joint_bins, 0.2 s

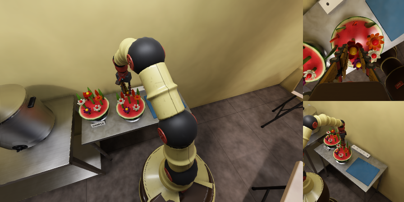R joints 8 21 26 82 0 51 45, 652 -87 258, 0 0 -100, -79 -61 0, 28. Torso joints 299. Camera 38 146 982, 47 -36 -80, -60 -80 0

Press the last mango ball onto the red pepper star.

128 126 126 128 128 132 128 54 128
